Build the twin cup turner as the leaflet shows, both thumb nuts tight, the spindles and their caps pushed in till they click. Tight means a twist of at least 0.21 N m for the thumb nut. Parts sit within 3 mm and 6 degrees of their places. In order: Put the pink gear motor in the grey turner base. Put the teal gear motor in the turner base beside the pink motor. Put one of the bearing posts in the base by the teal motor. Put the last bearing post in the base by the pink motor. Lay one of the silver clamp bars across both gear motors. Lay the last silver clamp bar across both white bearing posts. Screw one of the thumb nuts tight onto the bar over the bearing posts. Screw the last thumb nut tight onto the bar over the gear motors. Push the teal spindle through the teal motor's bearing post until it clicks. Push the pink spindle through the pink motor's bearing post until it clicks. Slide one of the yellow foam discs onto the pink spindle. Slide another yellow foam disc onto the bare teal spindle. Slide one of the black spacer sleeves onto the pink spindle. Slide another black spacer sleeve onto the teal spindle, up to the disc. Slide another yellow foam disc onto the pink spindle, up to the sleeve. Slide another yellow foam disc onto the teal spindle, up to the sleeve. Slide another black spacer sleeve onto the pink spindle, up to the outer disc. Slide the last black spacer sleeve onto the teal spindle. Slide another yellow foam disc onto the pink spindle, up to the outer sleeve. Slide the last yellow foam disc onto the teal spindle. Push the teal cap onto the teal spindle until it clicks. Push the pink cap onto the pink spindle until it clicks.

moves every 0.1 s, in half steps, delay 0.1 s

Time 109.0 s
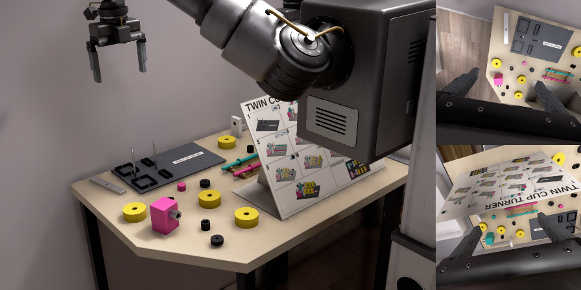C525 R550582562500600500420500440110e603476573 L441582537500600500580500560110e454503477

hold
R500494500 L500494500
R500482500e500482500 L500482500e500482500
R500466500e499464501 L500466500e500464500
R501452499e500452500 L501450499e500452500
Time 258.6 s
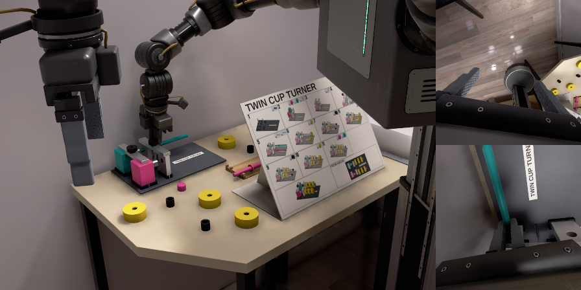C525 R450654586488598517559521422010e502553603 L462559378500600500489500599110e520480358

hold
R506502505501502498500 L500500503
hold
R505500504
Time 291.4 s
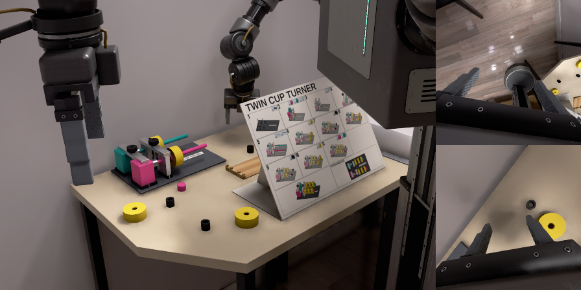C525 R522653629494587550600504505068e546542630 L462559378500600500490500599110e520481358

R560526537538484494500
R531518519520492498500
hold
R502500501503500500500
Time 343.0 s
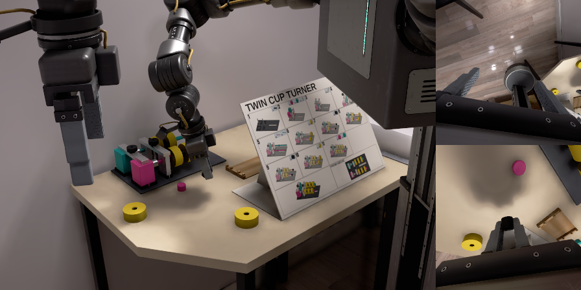C525 R491649539516598511492490599020e484546580 L461559378500600500490500599110e520481358

R492482633503460551500
R491484628499460550500e624500656
R492488613495466545500e659510660
R494492602494470541500
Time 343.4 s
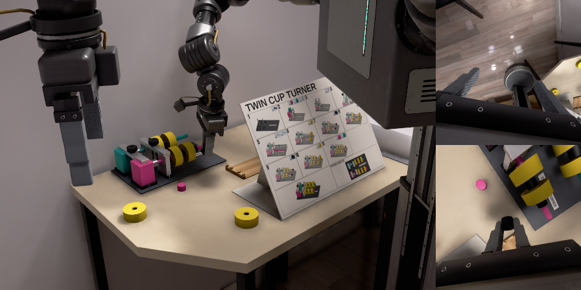C525 R490645564480597510470484594020e507544609 L461559378500600500490500599110e520481358

R491494592492474537500
R488496590490474535500
R482498590487474536500
R477502594485472539500
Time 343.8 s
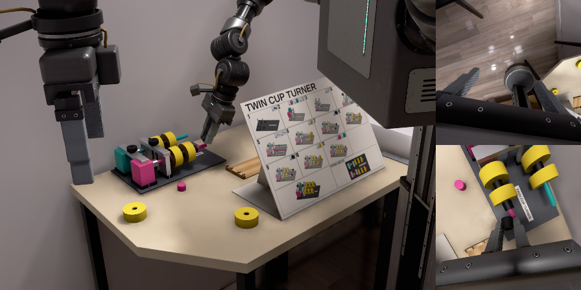C525 R488645582457590499458481588020e541541629 L462559378500600500490500599110e520481358

R470510606478468544500
R462520610476466547500
R455530597475468541500
R454536565480474532500
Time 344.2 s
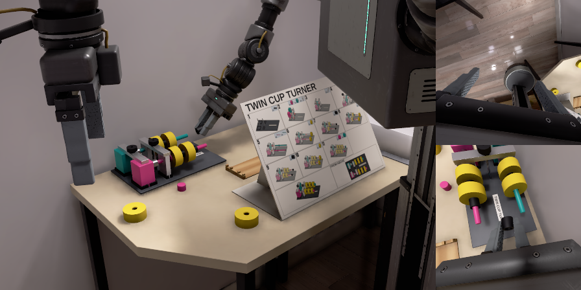C525 R481649603436573475445480581020e550541631 L462559378500600500490500599110e520481358

R465530526488484519500
R477520500
R489506491498498503500
hold
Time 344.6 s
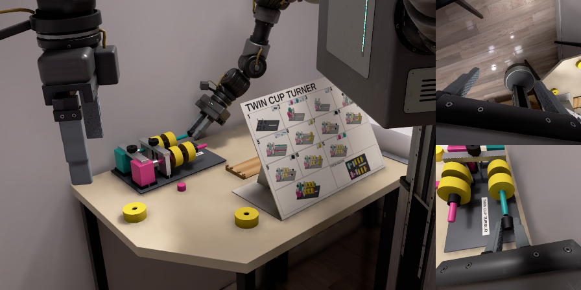C525 R476653606432565466441479578020e544548629 L461559378500600500490500599110e520481358

R501500498
hold
hold
hold
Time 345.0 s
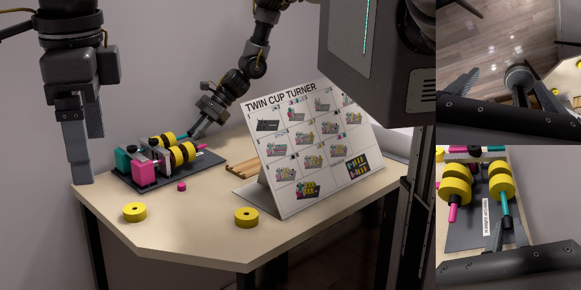C525 R476653606432565466441479578020e544548628 L461559378500600500490500599110e520481358

R495500496
R491502493
R487502490
R485502490
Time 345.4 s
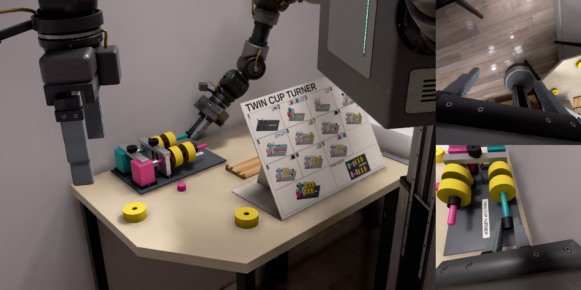C525 R475653605432565466441479578020e543549628 L462559378500600500490500599110e520481358

R477500484
R464500474
R457500467
R454500464
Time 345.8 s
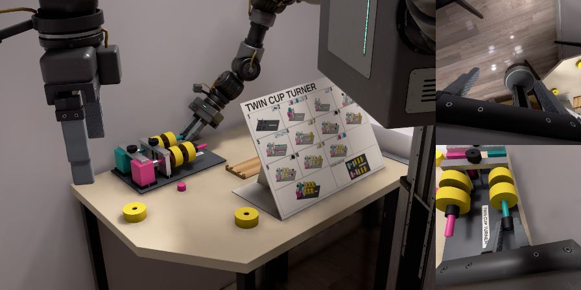C525 R469653600432565466441479578020e540550627 L462559378500600500490500599110e520481358

R463500473
R476500481
R492500494
hold
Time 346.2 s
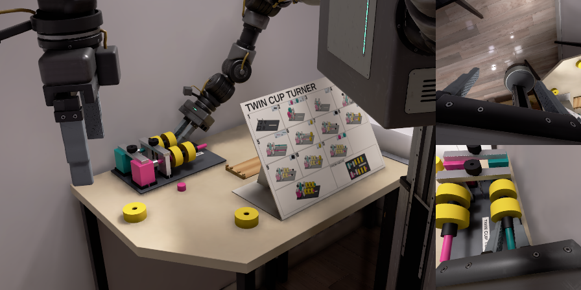C525 R463653596432565466441479578020e537551626 L462559378500600500490500599110e520481358

hold
hold
R498500499500500500512
hold
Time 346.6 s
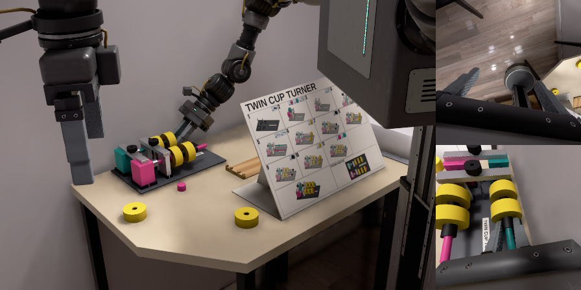C525 R463653597432565466441479578020e537551626 L462559378500600500490500599110e520481358

hold
hold
hold
hold
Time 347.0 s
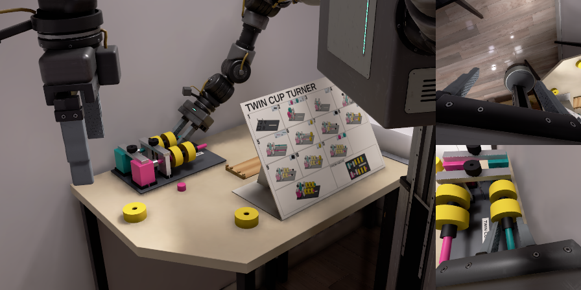C525 R463654596432565466441479578032e537551626 L461559378500600500490500599110e520481358

hold
hold
hold
hold
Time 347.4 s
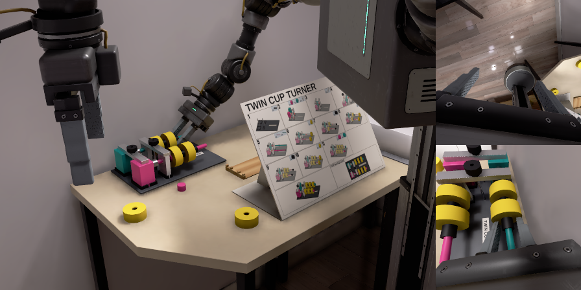C525 R463654596432565466441479578032e537551626 L461559378500600500490500599110e520481358

hold
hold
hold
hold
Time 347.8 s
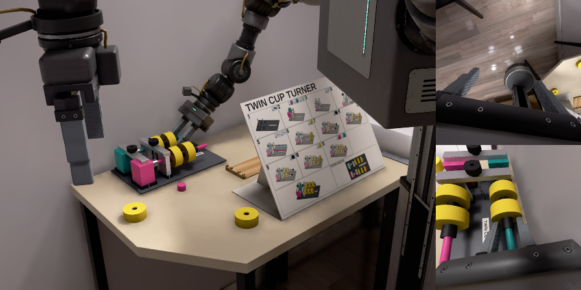C525 R463654596432565466441479578032e537551626 L461559378500600500490500599110e520481358

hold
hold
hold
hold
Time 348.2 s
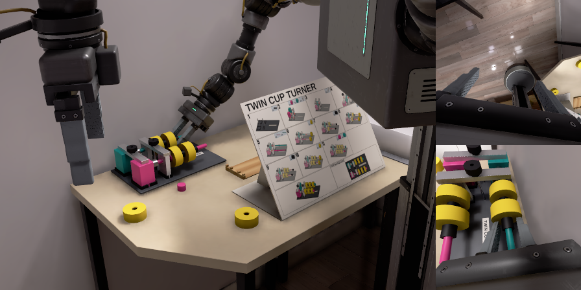C525 R463654596432565466441479578032e537551626 L461559378500600500490500599110e520481358

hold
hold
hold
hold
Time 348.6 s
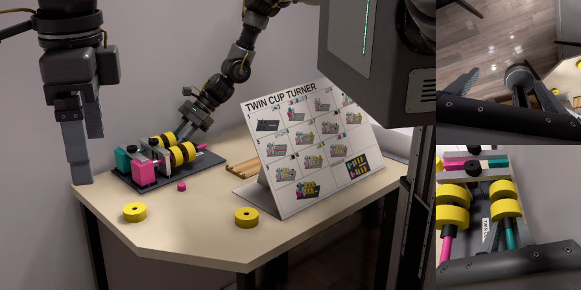C525 R463654596432565466441479578032e537551626 L461559378500600500490500599110e520481358

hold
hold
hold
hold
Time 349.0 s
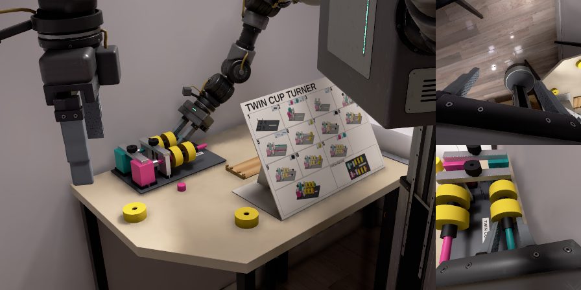C525 R463654596432565466441479578032e537551626 L461559378500600500490500599110e520481358

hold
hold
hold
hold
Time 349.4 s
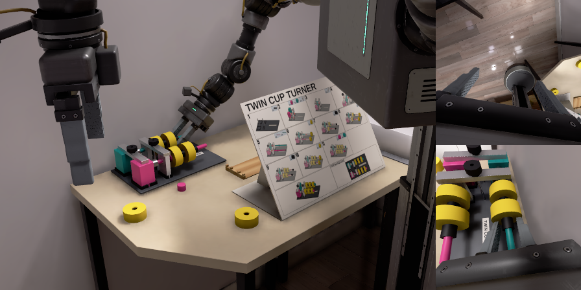C525 R463654596432565466441479578032e537551626 L461559378500600500490500599110e520481358

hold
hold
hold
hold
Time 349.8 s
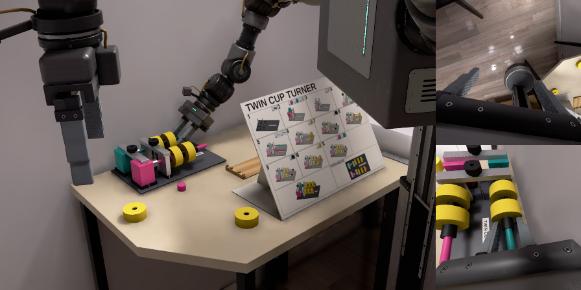C525 R463654596432565466441479578032e537551626 L461559378500600500490500599110e520481358

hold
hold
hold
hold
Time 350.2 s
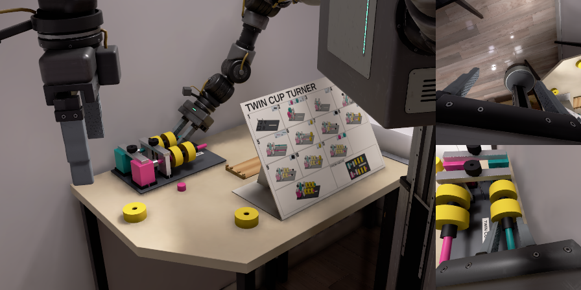C525 R463654596432565466441479578032e537551626 L461559378500600500490500599110e520481358

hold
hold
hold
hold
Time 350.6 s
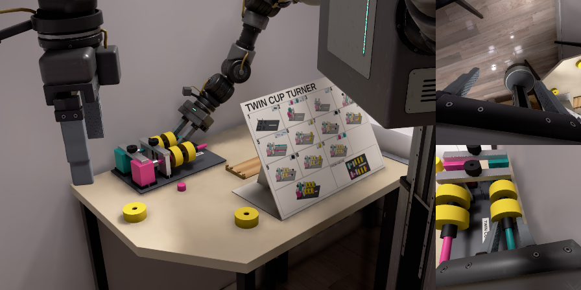C525 R463654596432565466441479578032e537551626 L461559378500600500490500599110e520481358

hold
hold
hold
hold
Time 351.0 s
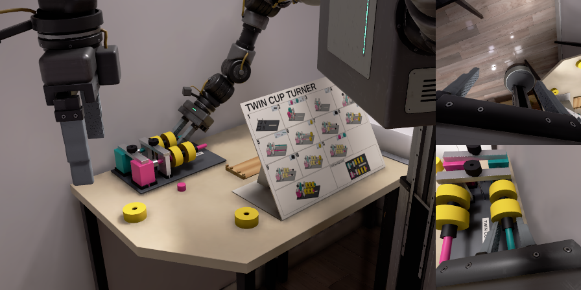C525 R463654596432565466441479578032e537551626 L461559378500600500490500599110e520481358

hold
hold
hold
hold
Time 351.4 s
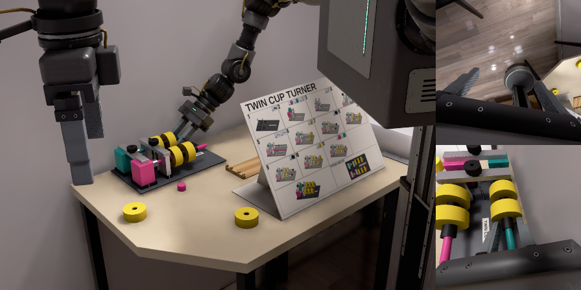C525 R463654596432565466441479578032e537551626 L461559378500600500490500599110e520481358

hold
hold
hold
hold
